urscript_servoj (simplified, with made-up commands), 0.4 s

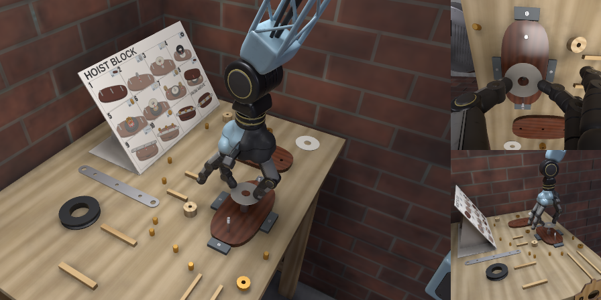R joints -29 34 -10 122 15 24 -10, 574 186 91, 1 1 -100, 96 29 1, 43, tips 0 -35 176, 30 98 176, 0 31 178, -30 98 176. Torso joints 621. Camera 160 644 688, 56 -54 -63, -68 -73 2
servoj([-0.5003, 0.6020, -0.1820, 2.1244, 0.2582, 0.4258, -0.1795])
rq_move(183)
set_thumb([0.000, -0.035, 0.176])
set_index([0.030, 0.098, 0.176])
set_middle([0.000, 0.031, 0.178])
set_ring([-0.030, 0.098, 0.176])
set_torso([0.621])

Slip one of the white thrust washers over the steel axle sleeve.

servoj([-0.4826, 0.6572, -0.1611, 2.1205, 0.2686, 0.3754, -0.1888])
rq_move(207)
set_thumb([0.000, -0.026, 0.174])
set_middle([0.000, 0.017, 0.175])
